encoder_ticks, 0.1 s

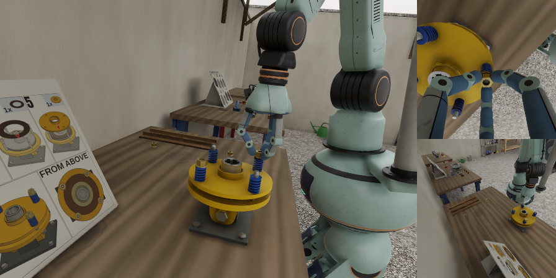R joints -48 8 130 -10 38 -129, 224 261 974, 0 -1 -100, -100 -9 0, 17, tips 0 -17 146, 14 8 146, -14 8 147. Torso joints 279. Base. Camera 230 812 1145, 20 -94 -28, -97 -24 11
1497,2143,3523,1937,2476,576,17,0,-17,146,14,8,146,-14,8,147,279,0,0,2048

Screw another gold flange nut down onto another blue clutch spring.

1497,2143,3523,1937,2476,577,0,0,-12,145,9,5,144,-8,5,144,279,0,0,2048
